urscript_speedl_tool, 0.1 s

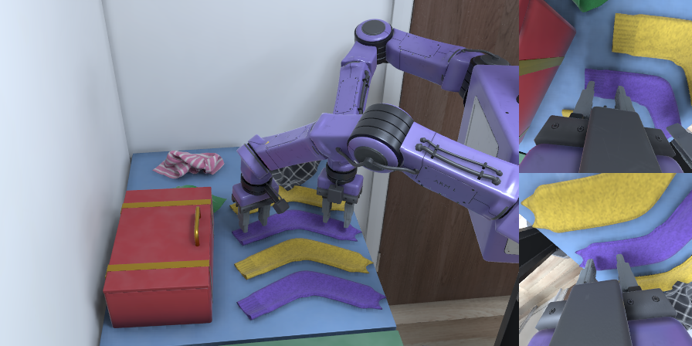R 169 851 1034, -1 100 1, -92 -1 39, 40. L -30 849 1022, -8 98 16, 89 0 46, 40. Base. Camera 890, -1 57 82, 100 2 0

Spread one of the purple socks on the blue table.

speedl(in_tool([-0.006, -0.004, 0.022, 0.00, 0.00, 0.00]), a=5) # right
rq_move(146) # right
speedl(in_tool([-0.003, 0.002, 0.022, 0.00, 0.00, 0.00]), a=5) # left
rq_move(146) # left
set_base([0.000, 0.000, 0.00])
